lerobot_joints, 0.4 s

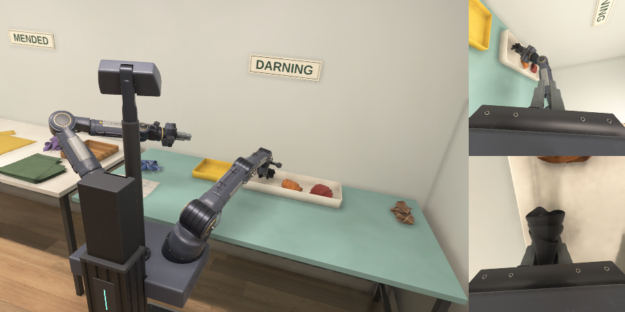R joints 9 73 -4 21 -9 43 78, 833 -323 72, 65 0 -76, -76 0 -65, 26. L joints 63 26 95 120 -159 -1 -174, 470 27 356, 63 -76 -18, -15 -34 93, 8. Torso joints 458. Base. Camera -791 -537 861, 89 23 -40, 28 -96 8
{"right_j1.pos": 8.7, "right_j2.pos": 73.4, "right_j3.pos": -3.7, "right_j4.pos": 20.6, "right_j5.pos": -8.8, "right_j6.pos": 43.1, "right_j7.pos": 78.2, "right_grip.pos": 24, "left_j1.pos": 62.9, "left_j2.pos": 26.1, "left_j3.pos": 94.8, "left_j4.pos": 119.9, "left_j5.pos": -158.9, "left_j6.pos": -0.8, "left_j7.pos": -173.5, "left_grip.pos": 7, "t1.pos": 458.0, "forward.pos": 0.0, "left.pos": 0.0, "turn_left.pos": 0.0}

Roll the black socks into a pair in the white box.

{"right_j1.pos": 9.3, "right_j2.pos": 73.0, "right_j3.pos": -3.8, "right_j4.pos": 25.5, "right_j5.pos": -8.8, "right_j6.pos": 38.4, "right_j7.pos": 78.2, "right_grip.pos": 23, "left_j1.pos": 62.9, "left_j2.pos": 26.1, "left_j3.pos": 94.8, "left_j4.pos": 119.9, "left_j5.pos": -158.9, "left_j6.pos": -0.8, "left_j7.pos": -173.5, "left_grip.pos": 8, "t1.pos": 458.0, "forward.pos": 0.0, "left.pos": -0.1, "turn_left.pos": 0.0}
